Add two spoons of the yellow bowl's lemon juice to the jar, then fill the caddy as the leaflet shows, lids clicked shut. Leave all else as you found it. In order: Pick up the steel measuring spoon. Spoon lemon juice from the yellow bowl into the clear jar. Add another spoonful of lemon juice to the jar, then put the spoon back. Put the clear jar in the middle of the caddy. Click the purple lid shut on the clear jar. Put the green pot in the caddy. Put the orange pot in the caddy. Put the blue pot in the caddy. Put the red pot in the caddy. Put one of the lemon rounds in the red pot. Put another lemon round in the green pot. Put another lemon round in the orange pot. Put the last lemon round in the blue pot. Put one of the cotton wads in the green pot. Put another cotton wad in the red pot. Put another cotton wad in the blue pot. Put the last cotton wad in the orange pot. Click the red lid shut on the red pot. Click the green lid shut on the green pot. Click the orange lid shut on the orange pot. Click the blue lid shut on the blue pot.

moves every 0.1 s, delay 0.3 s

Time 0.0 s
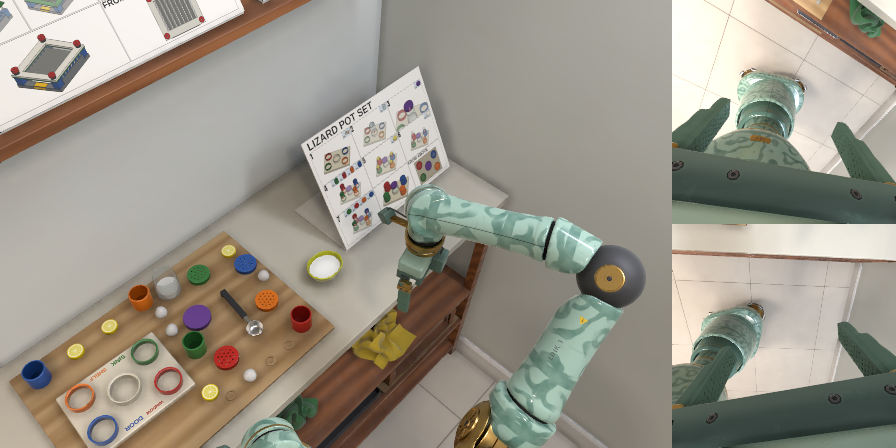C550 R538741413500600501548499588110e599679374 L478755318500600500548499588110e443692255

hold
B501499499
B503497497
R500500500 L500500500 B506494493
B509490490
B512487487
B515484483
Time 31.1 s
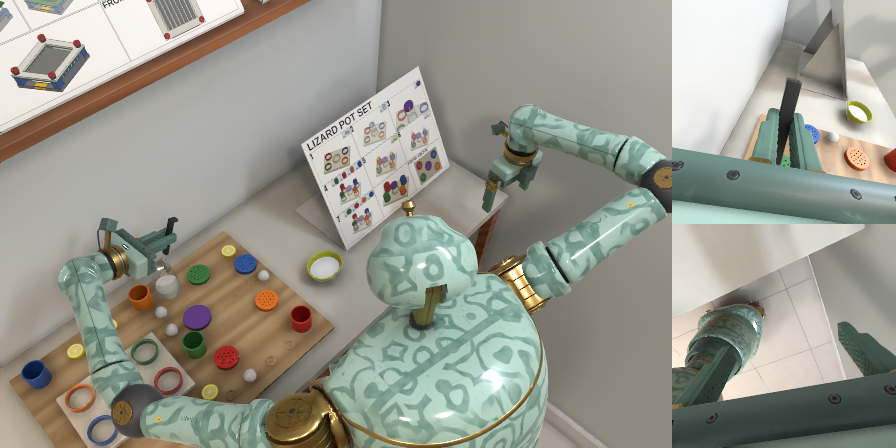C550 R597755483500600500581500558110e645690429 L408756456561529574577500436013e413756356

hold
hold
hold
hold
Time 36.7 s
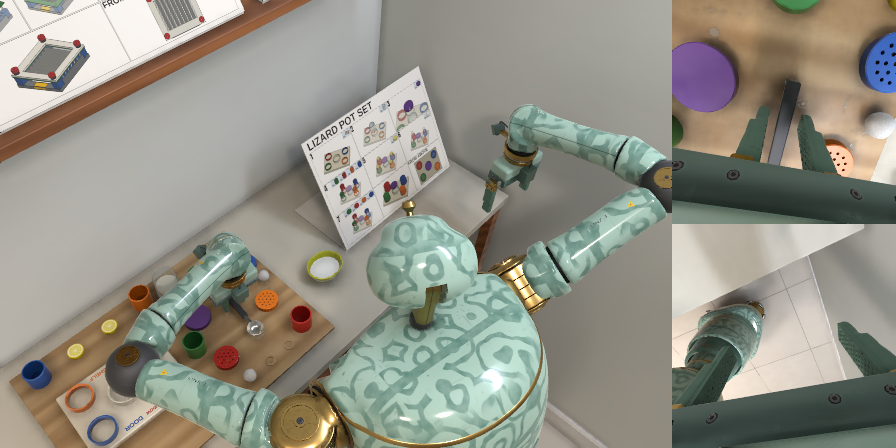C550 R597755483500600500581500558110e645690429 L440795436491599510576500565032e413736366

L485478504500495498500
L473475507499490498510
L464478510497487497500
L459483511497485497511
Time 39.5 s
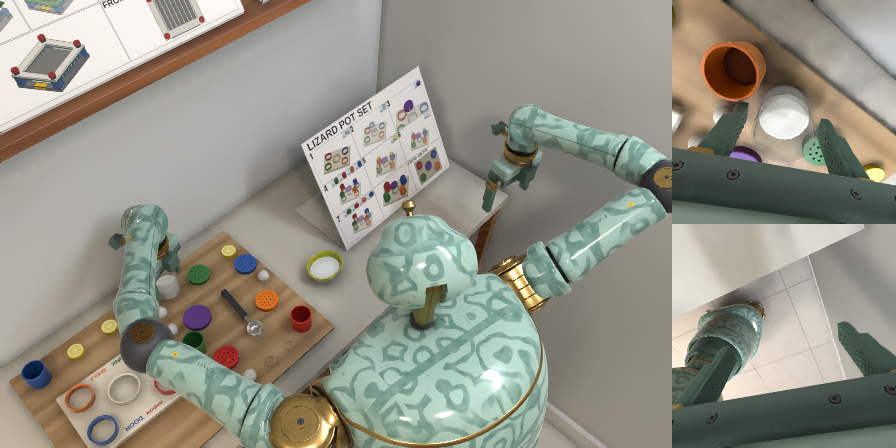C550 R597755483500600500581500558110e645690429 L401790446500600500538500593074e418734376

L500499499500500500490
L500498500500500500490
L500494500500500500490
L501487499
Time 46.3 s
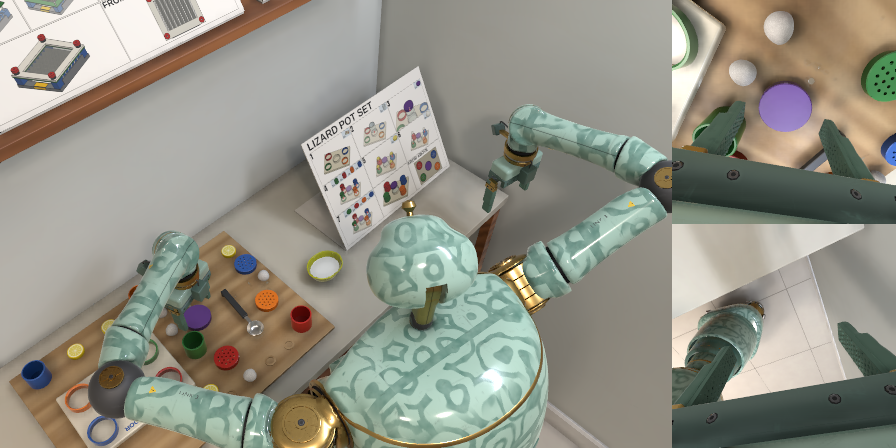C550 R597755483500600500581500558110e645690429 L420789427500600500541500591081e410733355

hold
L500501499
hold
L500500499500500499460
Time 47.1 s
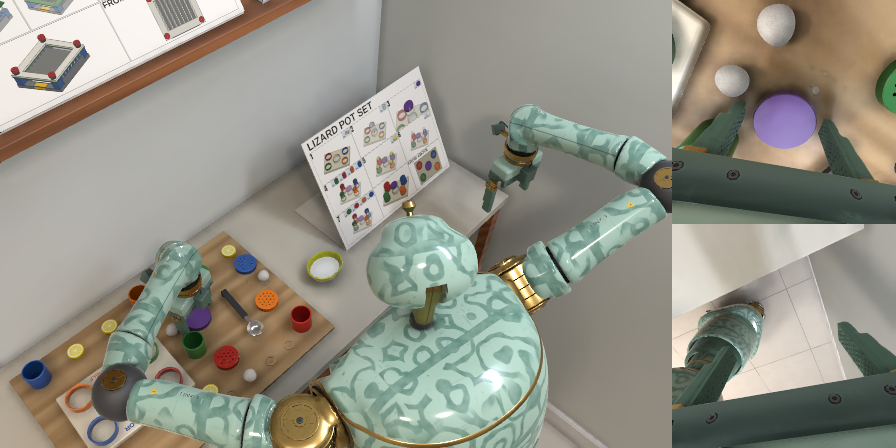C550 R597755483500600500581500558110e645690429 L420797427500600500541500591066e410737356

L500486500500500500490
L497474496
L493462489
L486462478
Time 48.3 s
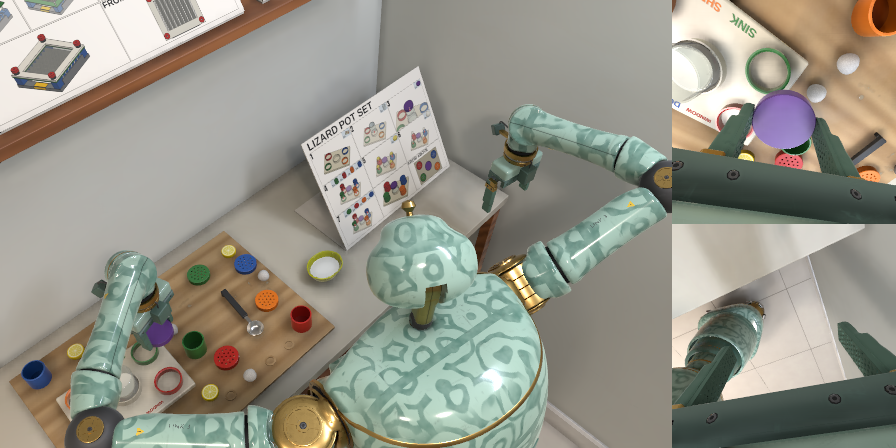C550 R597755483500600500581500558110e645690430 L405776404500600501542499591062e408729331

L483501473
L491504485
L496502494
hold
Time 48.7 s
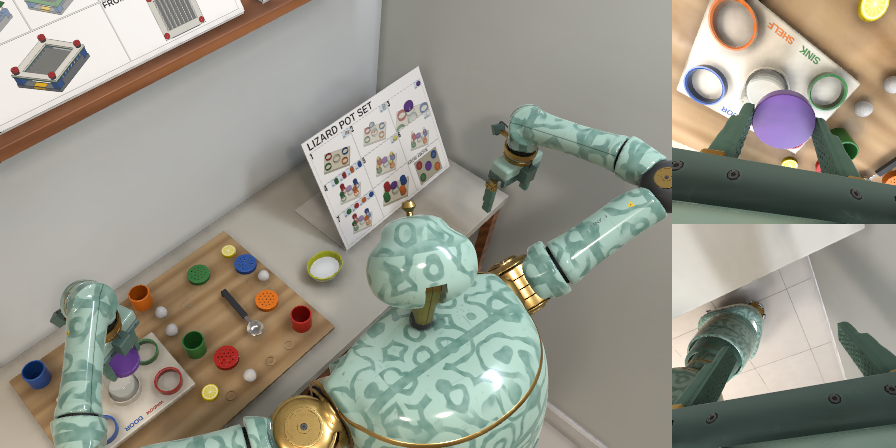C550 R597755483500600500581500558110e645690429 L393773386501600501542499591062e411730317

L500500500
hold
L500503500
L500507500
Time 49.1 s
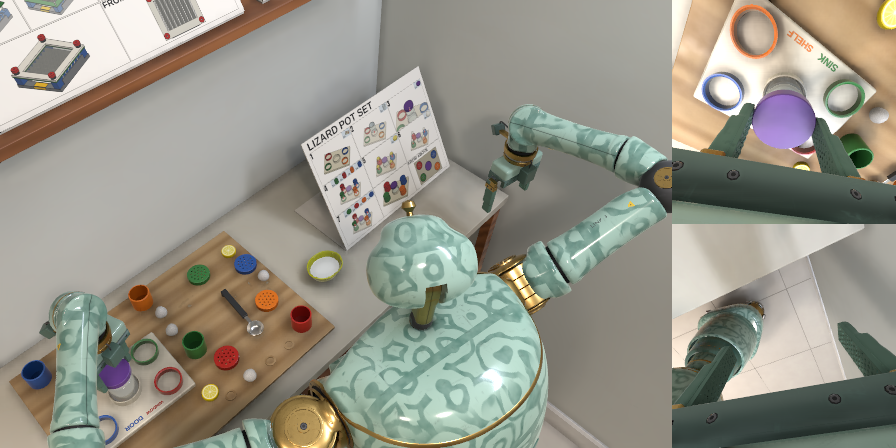C550 R597755483500600500581500558110e645690429 L390774382500600500542500591062e411731314

L501510499500501500500
L501512499
L500511500
L500508500
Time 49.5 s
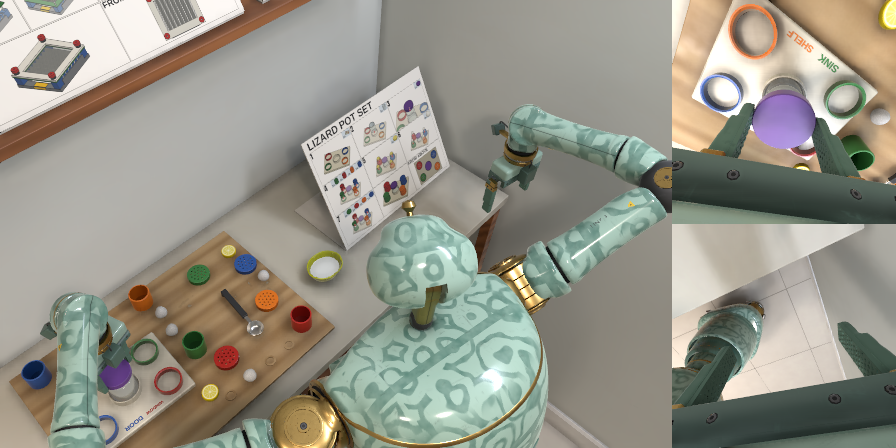C550 R597755483500600500581500558110e645690429 L390776382500600500542500591062e411731314

L500505500
hold
hold
hold
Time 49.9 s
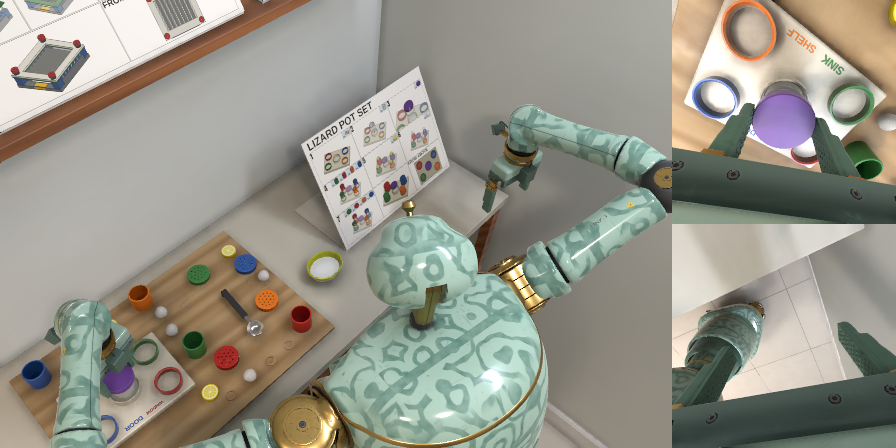C550 R597755483500600500581500558110e645690429 L390780382500600500543500590062e411732313

L500507500
L500511500
L500511500
L500510499
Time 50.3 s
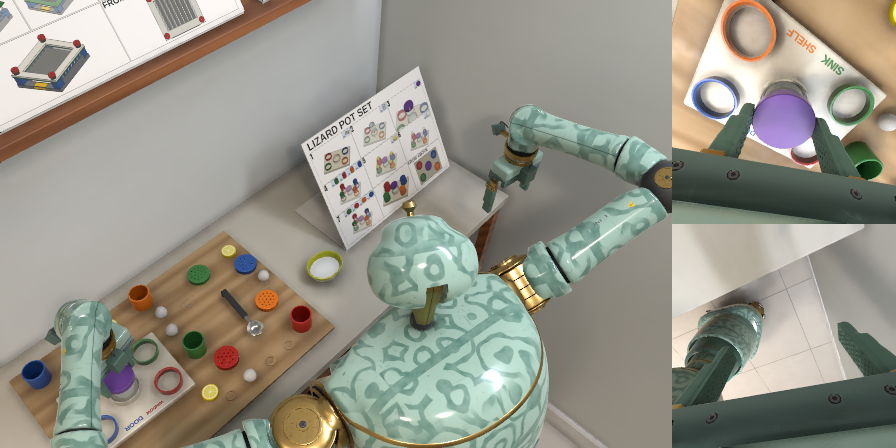C550 R597755483500600500581500558110e645690430 L390780382500600500543500590062e411732313

L500504499
L500498499
L500499500
L501501500
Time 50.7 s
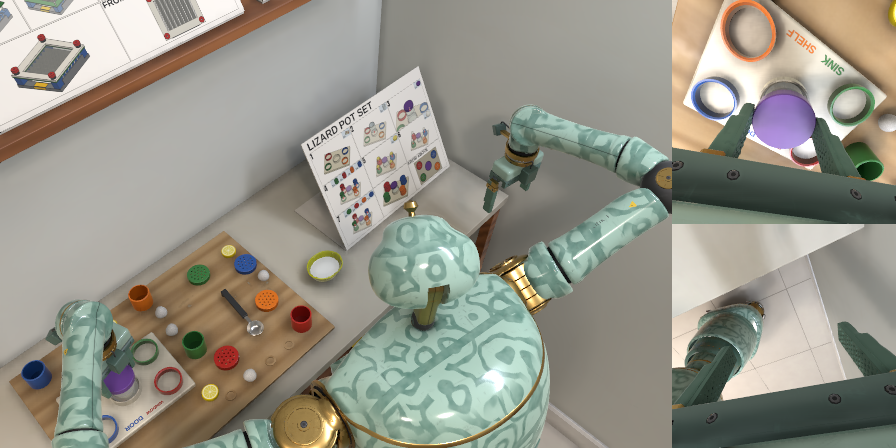C550 R598755483500600500581500558110e645690430 L390780382500600500543500590062e411732313

hold
hold
hold
L500501500500500500511
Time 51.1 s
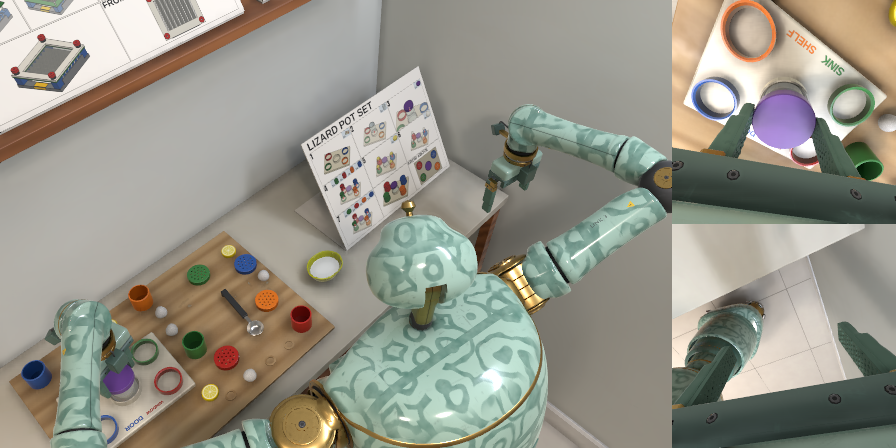C550 R597755483500600500581500558110e645690429 L390780382500600500543500590062e411732313

L501499500
L501493500
L504486503500500500509
L515482511
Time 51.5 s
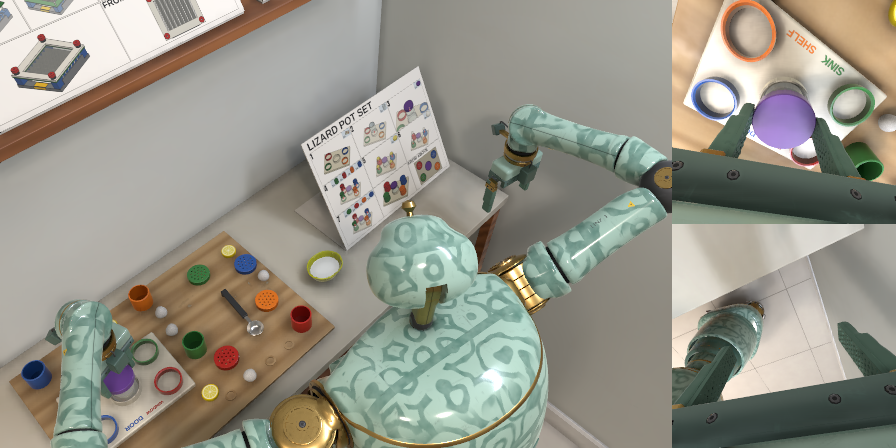C550 R597755483500600500581500558110e645690429 L390780382500600500543500590062e411732313

L526484520500501500500
L533492526
L537499529500502499496
L539502529500502499500
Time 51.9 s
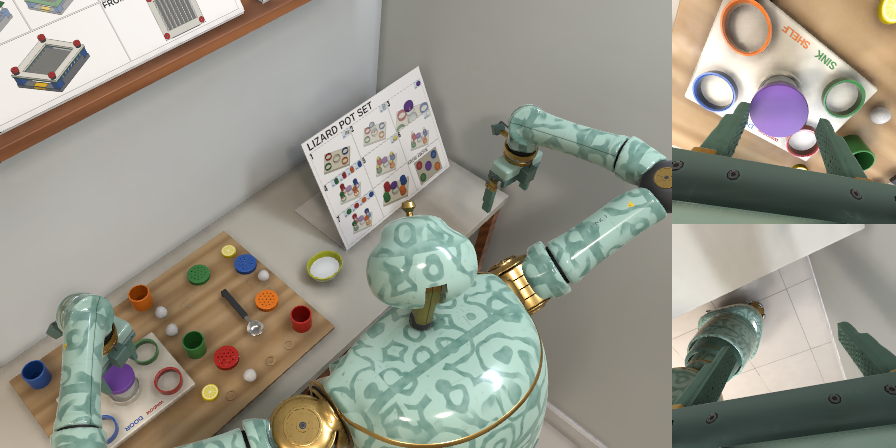C550 R597755483500600500581500558110e645690429 L393776384500600500543500590071e411731315

L538503529500502500500e496493527
L536505528
L533508525
L522512517501501499500
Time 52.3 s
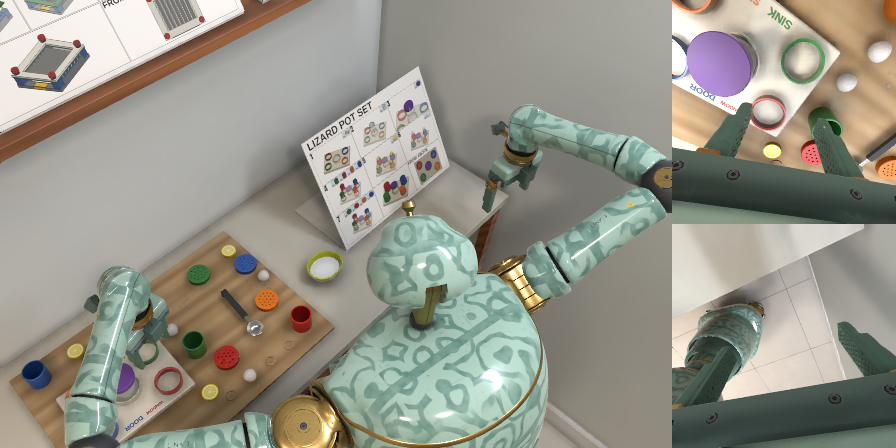C550 R597755483500600500581500558110e645690429 L408774396500600500545500589067e409729325

L511513508501501499497
L503508502
hold
hold
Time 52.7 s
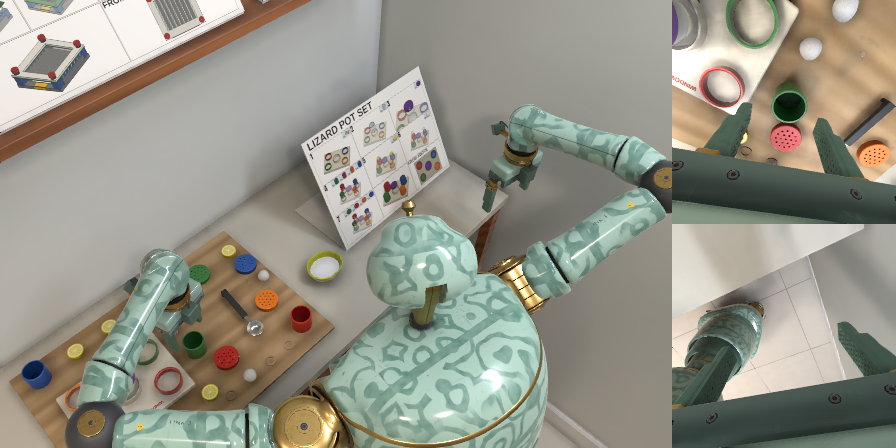C550 R597755483500600500581500558110e645690429 L422778407500600500546500589067e408728336

hold
hold
hold
L501505500
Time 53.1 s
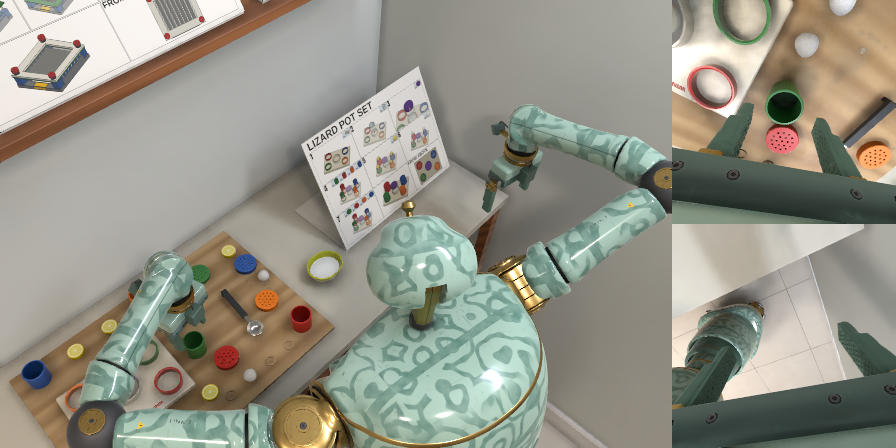C550 R597755483500600500581500558110e645690429 L423780408500600500547500588064e408729337

L501512500
L500519500
L500524499
L500521499
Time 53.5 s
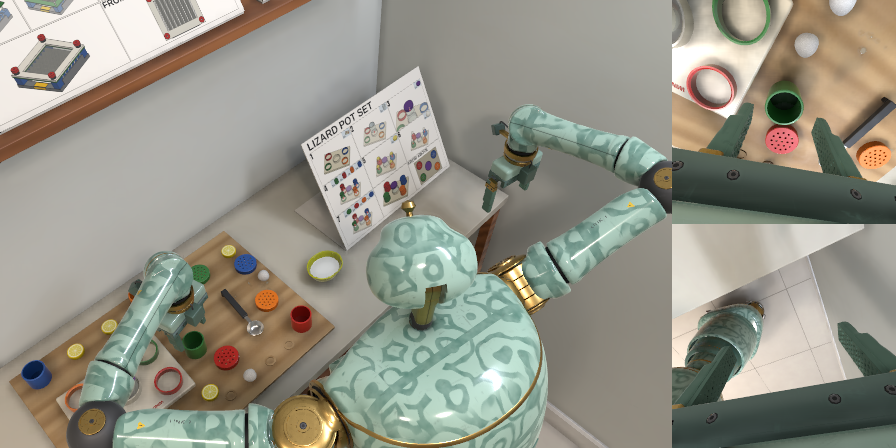C550 R597755483500600500581500558110e645690429 L423781408501600500547499588064e408729337

L501514500
L501507500
hold
hold
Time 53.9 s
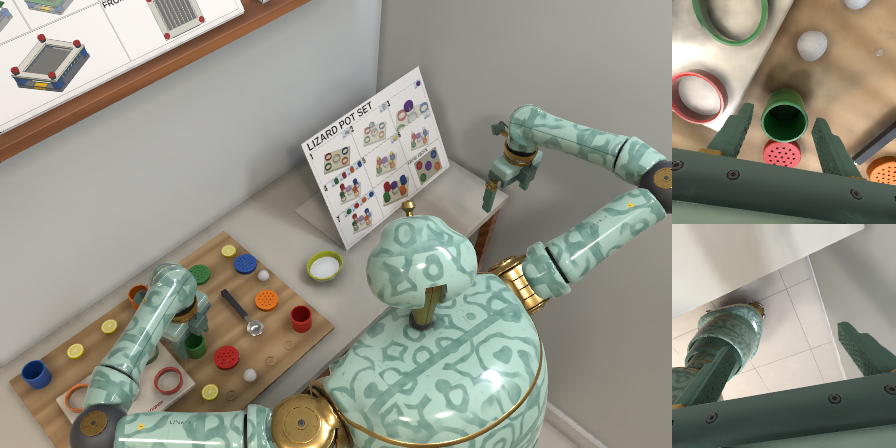C550 R597755483500600500581500558110e645690429 L423790408500600500547500588064e408733337

L500499500500500500460
L500499500500500500460
L500499499500500500460
L500500499500500500490
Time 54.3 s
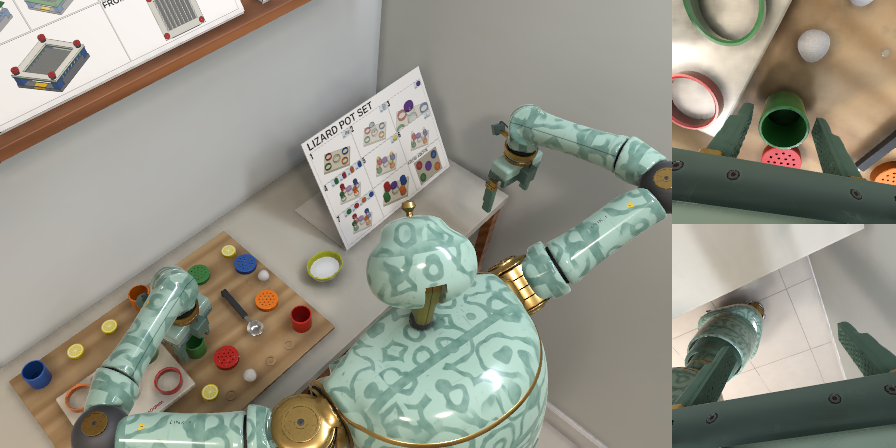C550 R597755483500600500581500558110e645690429 L423792408500600500547500588064e408734337

L500498500500500500490
L499490500500500500490
L495481499
L480476496
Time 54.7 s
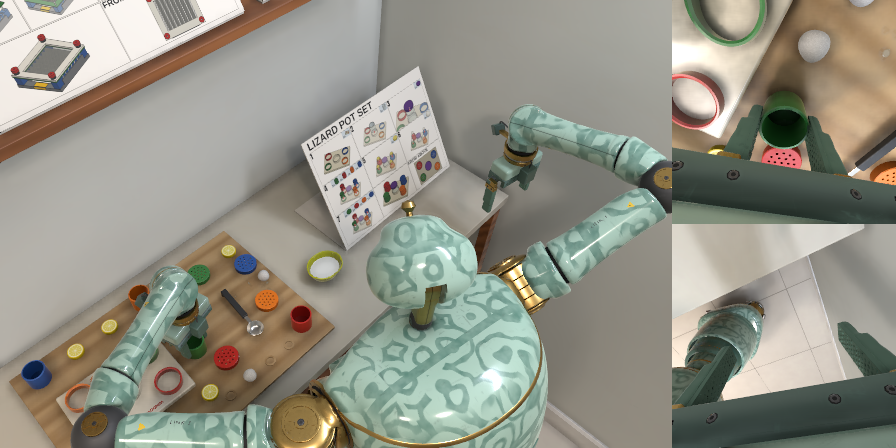C550 R597755483500600500581500558110e645690429 L423792408500600500547500588045e408734337

L465476494500499501500
L454483493
L450491492499498500500
L459496493
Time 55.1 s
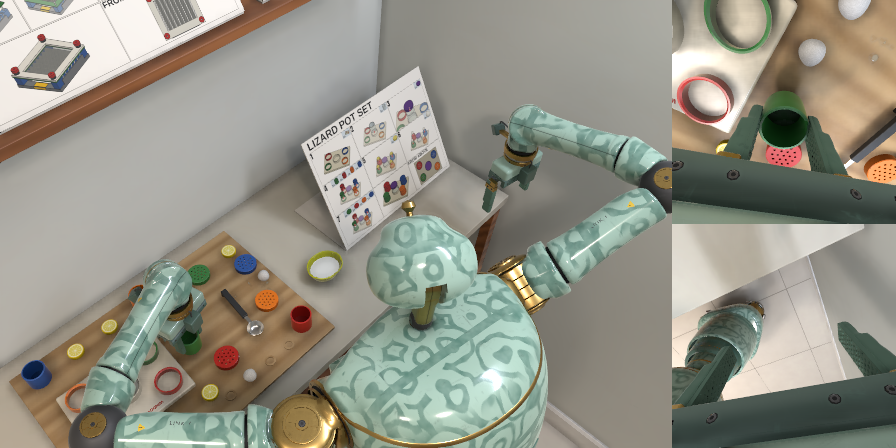C550 R597755483500600500581500558110e645690429 L419785407500600500547500588045e408731335

L473498496
L487499498
hold
hold
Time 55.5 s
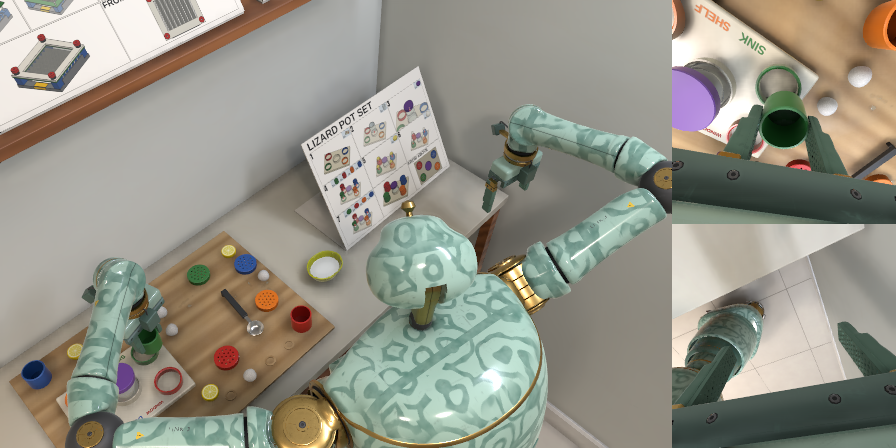C550 R597755483500600500581500558110e645690429 L400780404501600500545500589045e408730332

hold
hold
hold
hold
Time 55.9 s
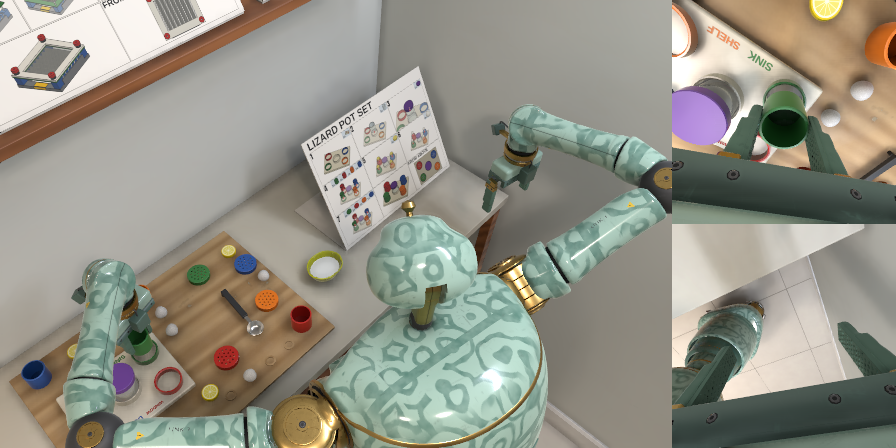C550 R597755483500600500581500558110e645690429 L396780403500600500545500589045e408731332

L501500500
hold
hold
hold
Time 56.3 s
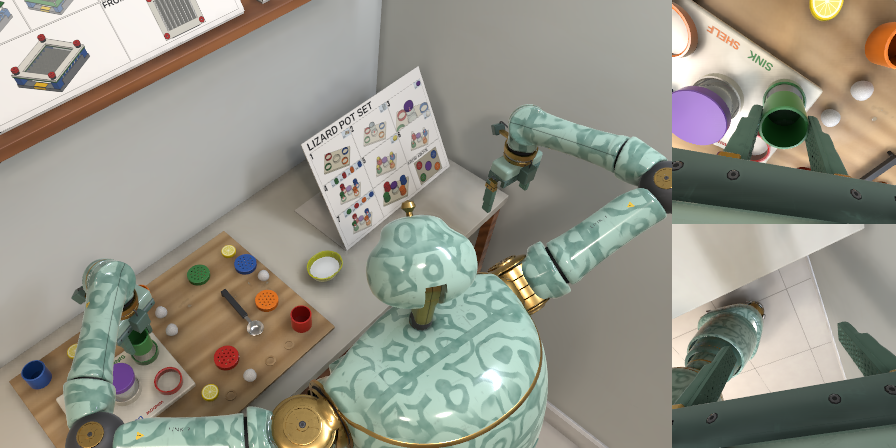C550 R597755483500600500581500558110e645690429 L396780403500600500545500589045e408731332

L500505500
L500510500
L501514500
L501515500
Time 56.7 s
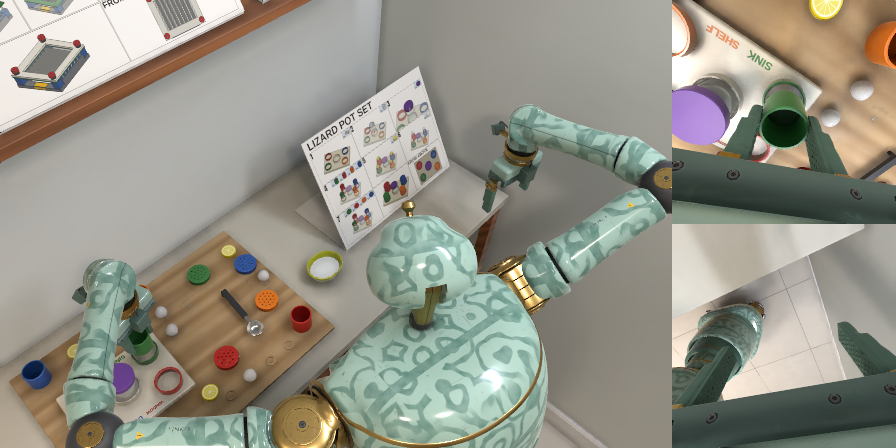C550 R597755483500600500581500558110e645690429 L397780404500600500545500589045e408731332

L500513500
L500510499501500501511
L500505499
L500501499
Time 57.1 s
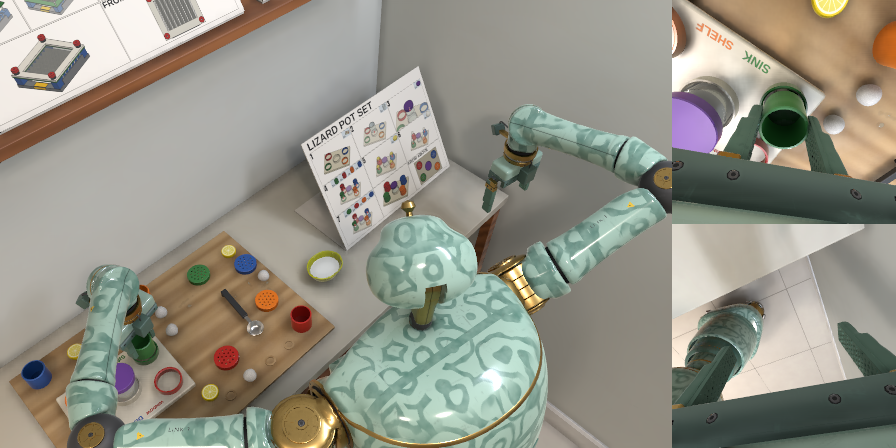C550 R597755483500600500581500558110e645690429 L397786404500600499545500589045e408733333

L500500500
L500498500
L500491500
L500482502
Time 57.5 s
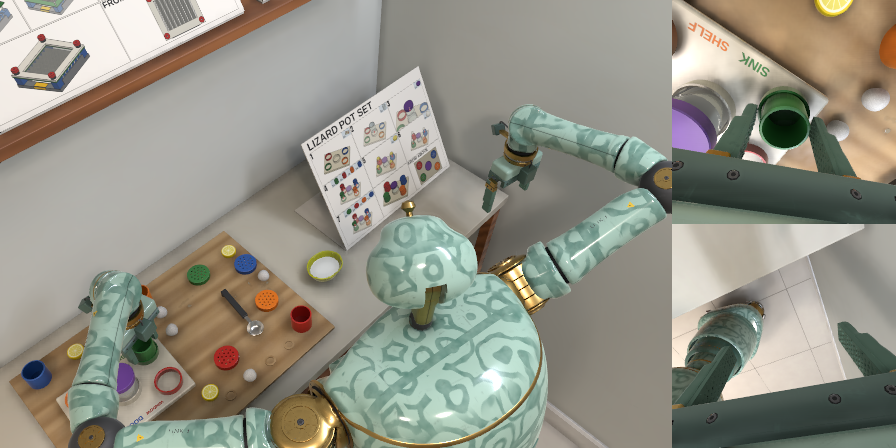C550 R597755483500600500581500558110e645690429 L397788404499600500545500589056e408734332

L497474514500499500503
L493472528500499500505
L489484541
L487498549
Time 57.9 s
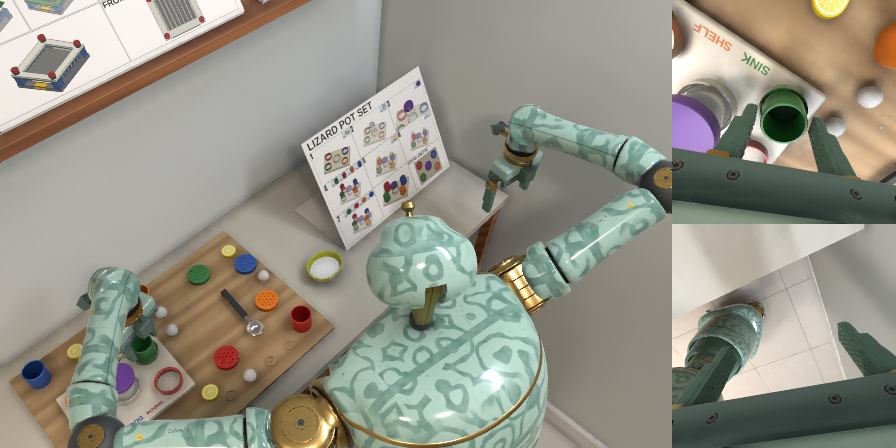C550 R597755483500600500581500558110e645690429 L396785404500600500545500589056e408733332

L486504552500500500500
L486505549500499500503
L490504538
L494503525
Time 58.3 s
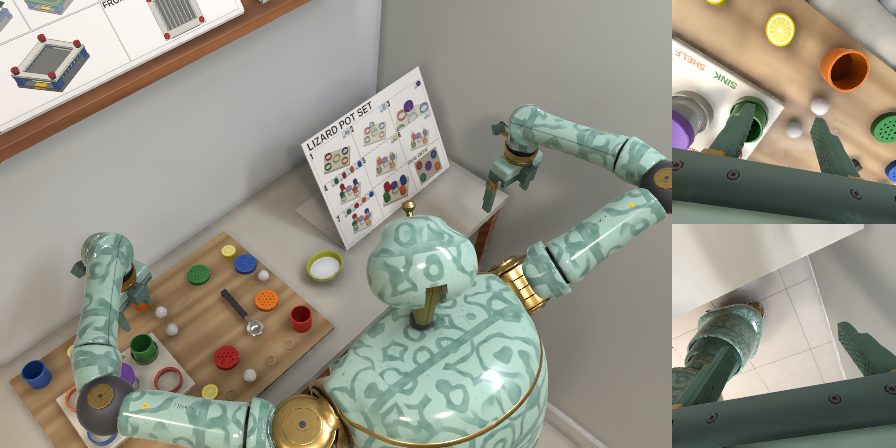C550 R597755483500600500581500558110e645690429 L392778420500600500544500590061e409730350

L496502512
L498501504
hold
hold
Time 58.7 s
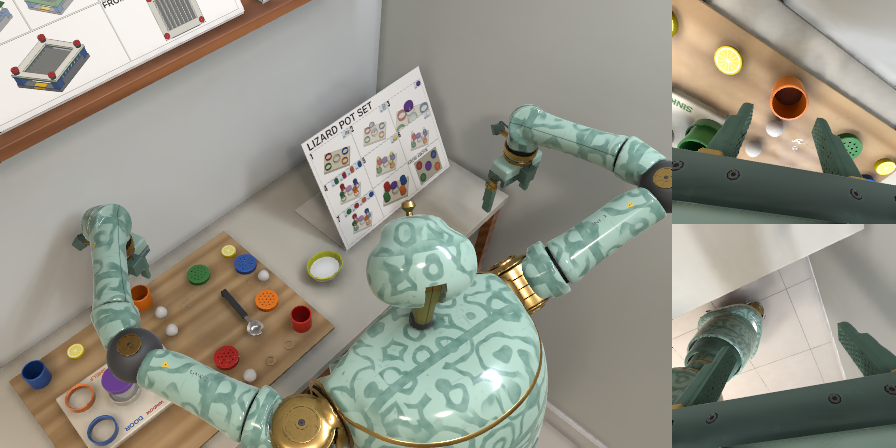C550 R597755483500600500581500558110e645690429 L388779437501600499543500590064e415730370

L500505499
L500512499
L500520499
L500524500
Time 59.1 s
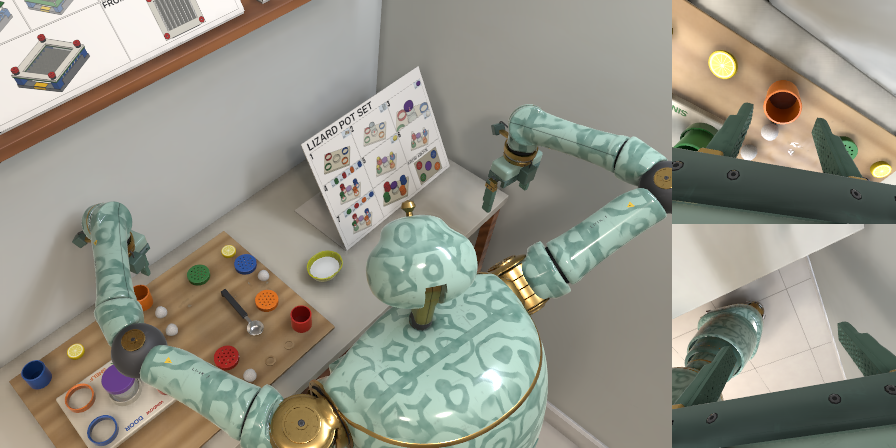C550 R597755483500600500581500558110e645690429 L387780438500600500543500590064e416731372

L500521500
L500514500
L501507500
hold
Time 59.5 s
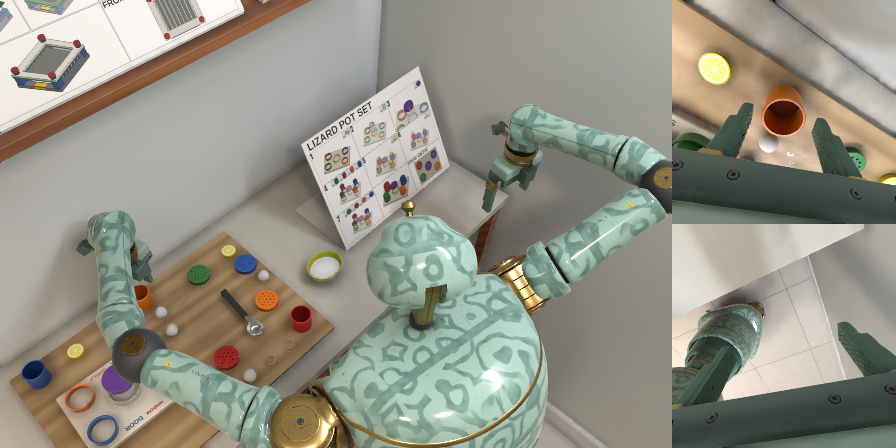C550 R597755483500600500581500558110e645690429 L387788438500600500543500590064e415735371

hold
L500499499500500501460
L500499499500500501460
L500499500500500500460
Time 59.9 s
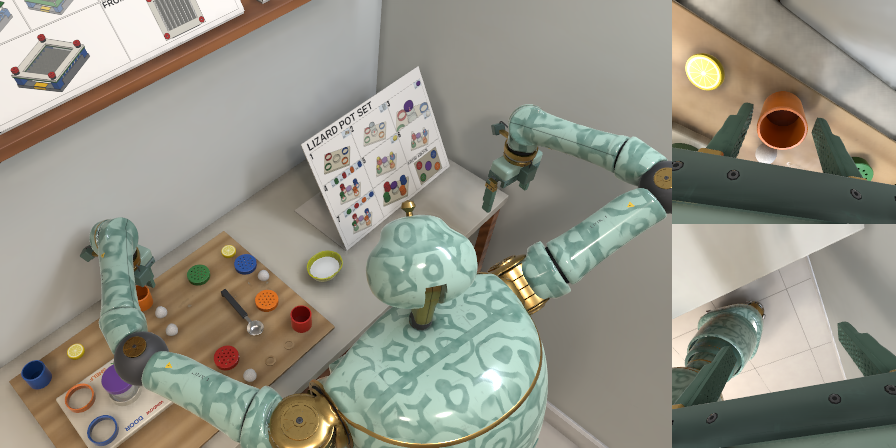C550 R597755483500600500581500558110e645690429 L387792438500600500543500590064e415737371

L500500500500500500490
L500498499500500500490
L499491497500500500490
L498483493
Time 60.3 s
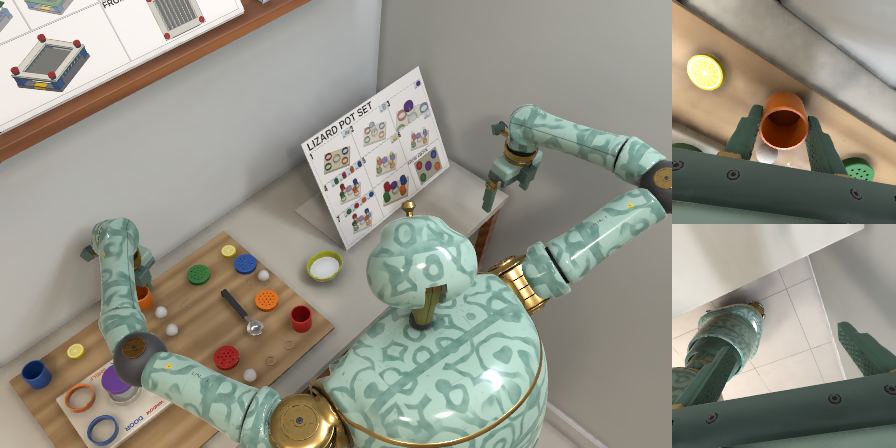C550 R597755483500600500581500558110e645690429 L387792438500600500543500590045e415737371

L494480478
L489482461500501500500
L485488450500502499500
L484493448
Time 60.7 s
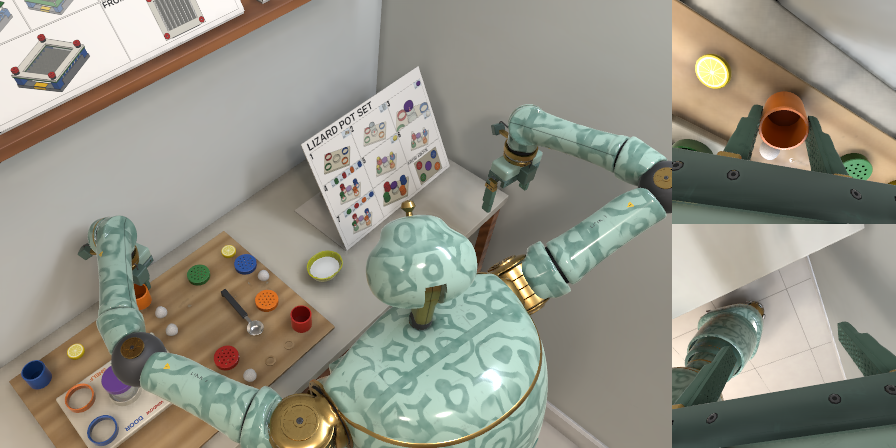C550 R597755483500600500581500558110e645690429 L387788437499600500543500590045e415735370

L485495447500501499500
L485496447500502500500
L484496446
L484496447499501499500
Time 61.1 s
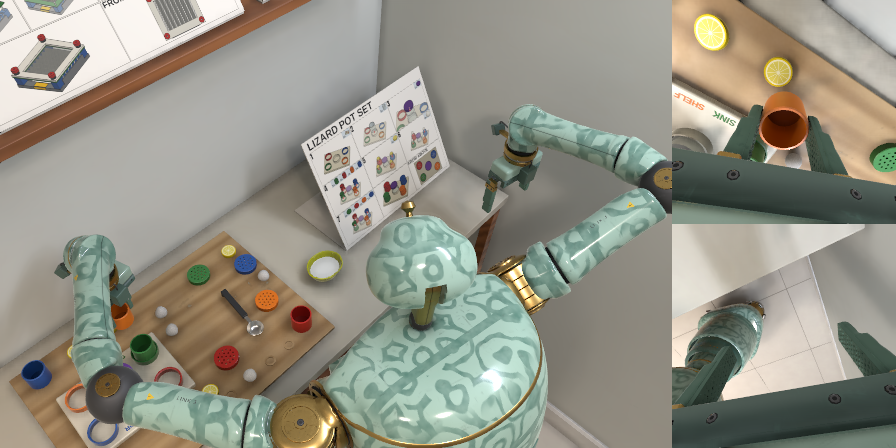C550 R597755483500600500581500558110e645690429 L381783418499600501545500589045e409733351

L485496448499501499500
L485497450499502500500
L488497461
L493498474
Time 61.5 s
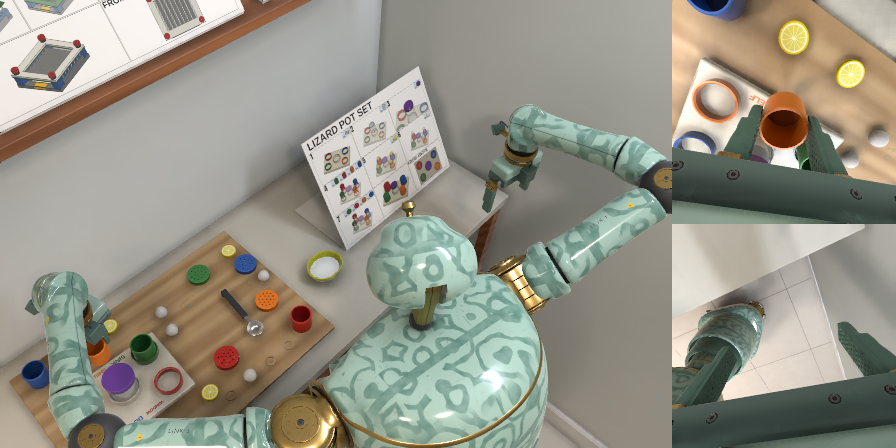C550 R597755483500600500581500558110e645690429 L374781395500600501547499588045e408733331

L497499488
L499499496
hold
hold
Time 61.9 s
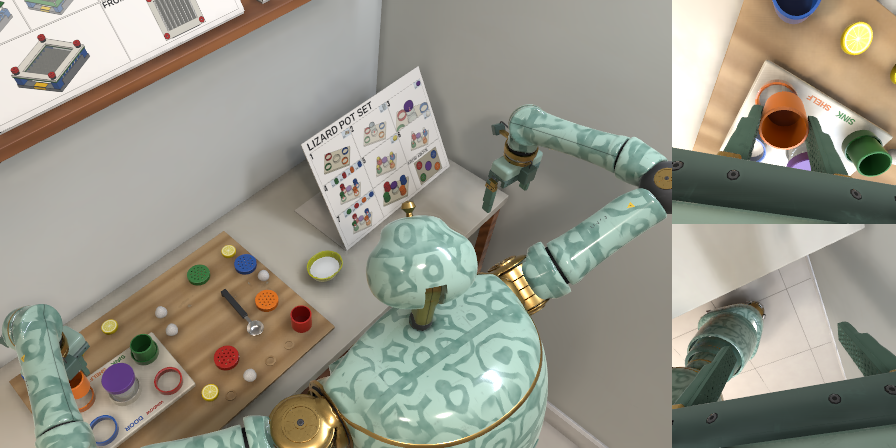C550 R597755483500600500581500558110e645690429 L369780378500600500548500588045e410734319

L500505500
L500511500
L499515499
L499516499
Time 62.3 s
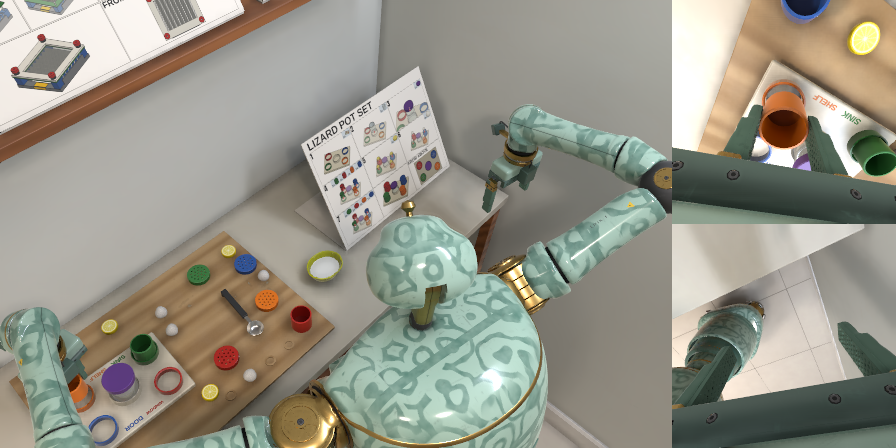C550 R597755483500600500581500558110e645690429 L369780377500600500548500588045e410734318

L500514500
L501511500500500500511
L500508500
hold
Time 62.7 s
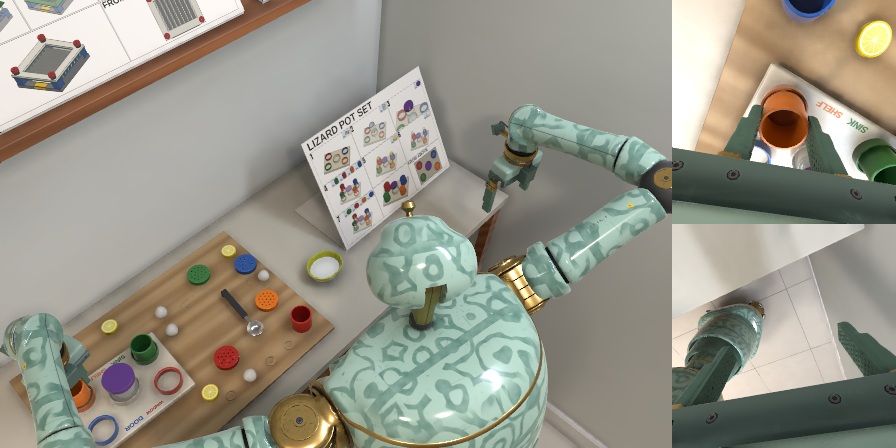C550 R597755483500600500581500558110e645690429 L368786377500600500548500588045e410735318

hold
L500498500
L499493500
L497486501
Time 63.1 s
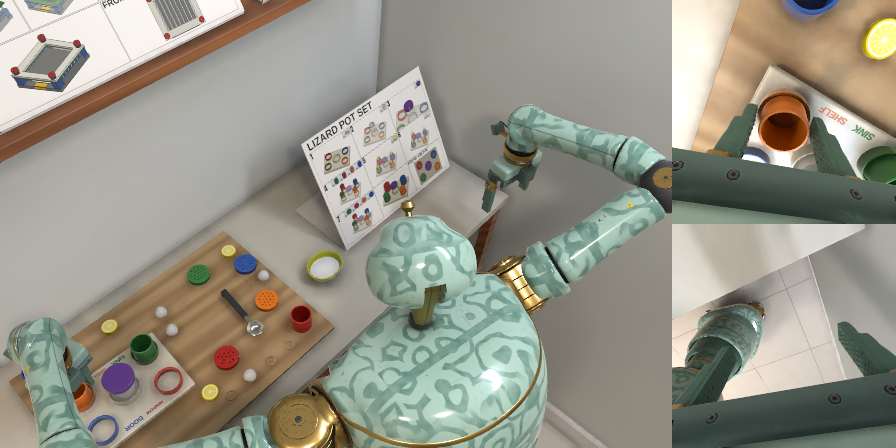C550 R597755483500600500581500558110e645690429 L369789377500600500548500588056e410736318

L489478506501496502503e499491508
L478475511502492504505
L468483515502488506500
L462495519502486507500
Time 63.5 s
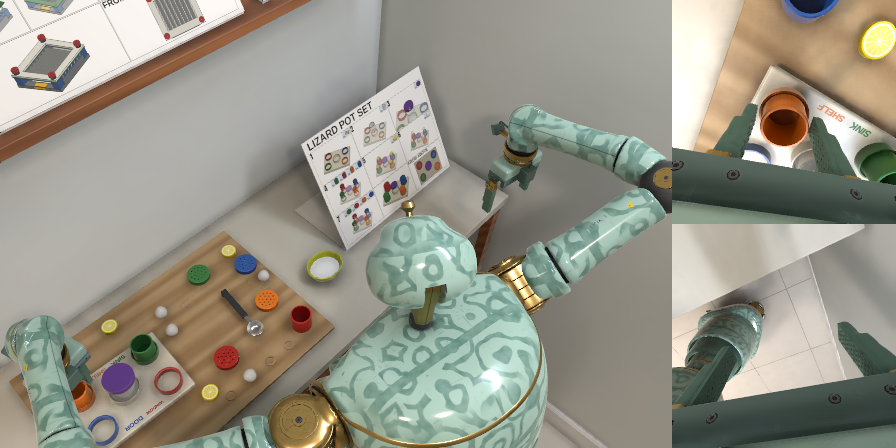C550 R597755483500600500581500558110e645690429 L368786377500600500548500588056e410736318

L460500520502486508500
L462501519503487508503
L471500514502490506500
L482500508501493505500
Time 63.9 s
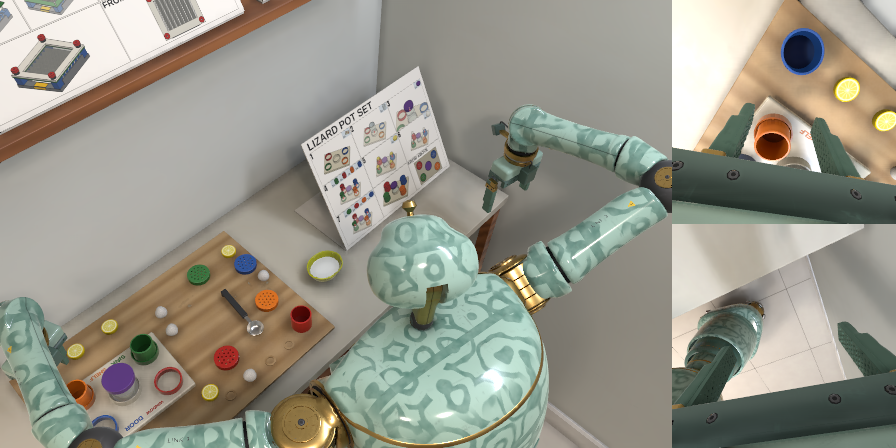C550 R597755483500600500581500558110e645690430 L355779384492600502534501594061e408733329

L491500504
hold
L499500500
hold
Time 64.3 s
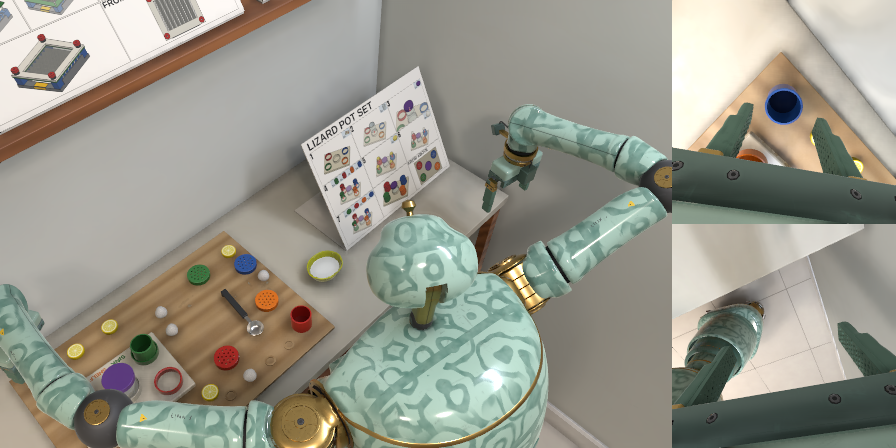C550 R597755483500600500581500558110e645690430 L343779390484599503519500598064e408732343

hold
L500505499
L500511499
L500519499501500500500
